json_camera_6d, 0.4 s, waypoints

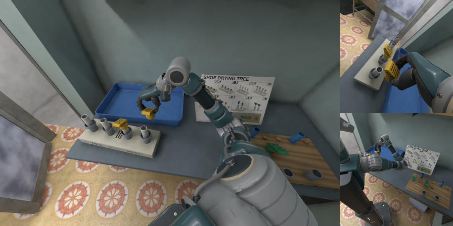R -89 -14 533, -6 66 75, -97 -20 9, 30, tips 16 24 124, 24 69 125, 7 69 125, -10 43 56, -22 41 51. Base. Head -37 48. Camera 1476, 0 -67 -75
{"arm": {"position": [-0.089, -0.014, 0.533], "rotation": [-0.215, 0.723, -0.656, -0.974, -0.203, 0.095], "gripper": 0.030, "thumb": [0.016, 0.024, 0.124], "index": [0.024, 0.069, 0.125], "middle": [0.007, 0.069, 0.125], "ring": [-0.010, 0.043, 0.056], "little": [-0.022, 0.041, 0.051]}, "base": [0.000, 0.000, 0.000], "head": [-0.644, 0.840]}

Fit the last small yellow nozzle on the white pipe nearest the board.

{"arm": {"position": [-0.122, 0.021, 0.527], "rotation": [-0.214, 0.723, -0.656, -0.975, -0.203, 0.094], "gripper": 0.016, "thumb": [0.019, 0.052, 0.115], "index": [0.022, 0.055, 0.121], "middle": [0.006, 0.056, 0.120], "ring": [-0.010, 0.042, 0.056], "little": [-0.021, 0.041, 0.051]}, "base": [0.000, 0.000, 0.000], "head": [-0.644, 0.840]}
